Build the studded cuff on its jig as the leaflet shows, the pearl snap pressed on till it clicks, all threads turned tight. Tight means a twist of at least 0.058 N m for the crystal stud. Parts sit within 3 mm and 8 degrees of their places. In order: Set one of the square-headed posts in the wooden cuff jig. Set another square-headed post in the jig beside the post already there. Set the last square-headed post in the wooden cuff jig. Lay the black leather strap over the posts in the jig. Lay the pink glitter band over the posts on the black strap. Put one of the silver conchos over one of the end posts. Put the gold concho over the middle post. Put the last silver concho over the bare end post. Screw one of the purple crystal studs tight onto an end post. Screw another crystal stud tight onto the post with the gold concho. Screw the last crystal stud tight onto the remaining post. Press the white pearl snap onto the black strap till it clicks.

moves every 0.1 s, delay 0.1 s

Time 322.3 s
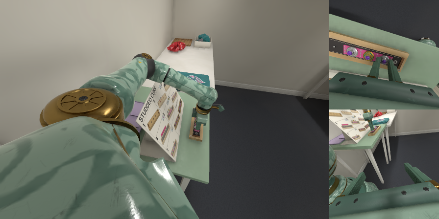C544 R571624208498543590600496504110e520583110 L547631349499600500478500403021e481548357 E560545

L506490512506502499500
L503498516507503498500
L500501513505502498500
L499501506
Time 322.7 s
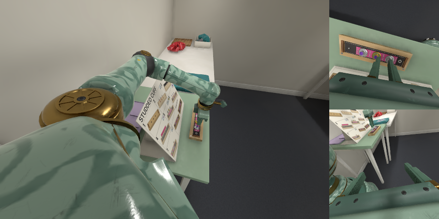C544 R571624208498543590600497504110e520583110 L549627354502600508474508404021e481546357 E560545

hold
hold
hold
L500499501
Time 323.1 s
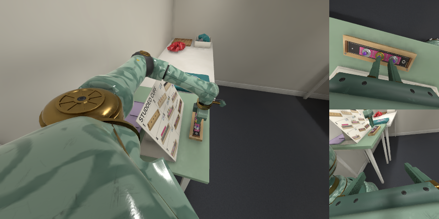C544 R571624208498543590600496504110e520583110 L549627355503600509474510404021e480546357 E560545

L502496504501499499500
L505490510502496498500
L508485517503493497500e498502500
L509479525503491496500e496505500
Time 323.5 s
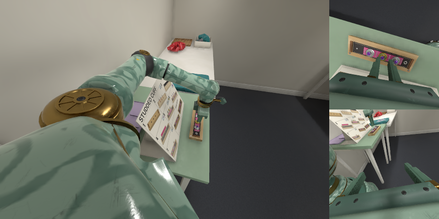C544 R571624208498543590600496504110e520583110 L551624358504599512478512403021e480546357 E560545

L508474531504489495500e494504500
L506468538505486494500e493504500
L501463544505484494500e491504500
L495460548504482493500e491502501
